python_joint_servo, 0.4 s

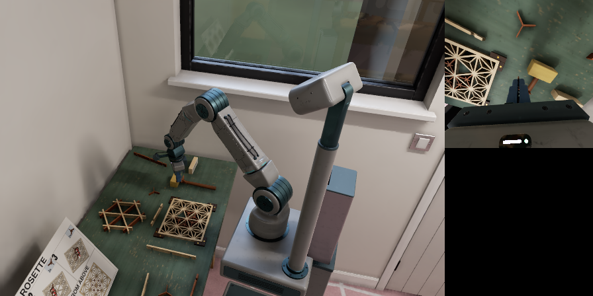R joints 14 41 -8 106 4 35 -62, 521 -180 930, -5 -3 -100, 62 -78 0, 2. Torso joints 613. Base. Camera -64 968 2064, 25 -76 -59, -94 -35 5
arm.servo_j([0.242, 0.723, -0.141, 1.842, 0.076, 0.616, -1.082])
arm.gripper.move(0.002)
torso.move(0.613)
base.move(0.000, 0.000, 0.000)

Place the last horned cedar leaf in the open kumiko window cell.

arm.servo_j([0.036, 0.654, -0.161, 2.053, 0.057, 0.514, -0.904])
arm.gripper.move(0.000)
